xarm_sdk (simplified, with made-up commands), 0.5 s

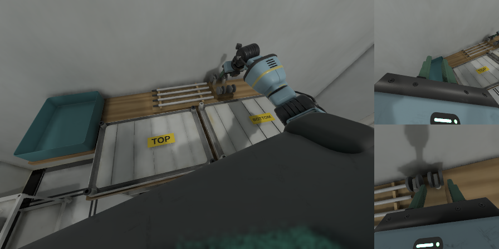R 688 -506 96, 57 -12 -82, -19 -98 1, 52. L 398 408 557, 87 -37 -34, -49 -75 -43, 26. Base. Head -23 54. Camera 161 -29 524, 54 -23 -81, -39 -92 0
right.set_servo_cartesian([688.3, -505.6, 96.4, 179.3, -35.4, -10.2])
right.set_gripper_position(403)
left.set_servo_cartesian([397.6, 407.5, 557.0, -128.1, -56.6, -79.9])
left.set_gripper_position(200)
base.move(0.0, 0.0, 0.0)
head.move(-23.0, 54.3)

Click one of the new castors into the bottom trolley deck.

right.set_servo_cartesian([711.9, -509.3, 67.2, 179.3, -35.4, -10.2])
left.set_servo_cartesian([397.8, 407.6, 557.0, -128.1, -56.6, -80.0])
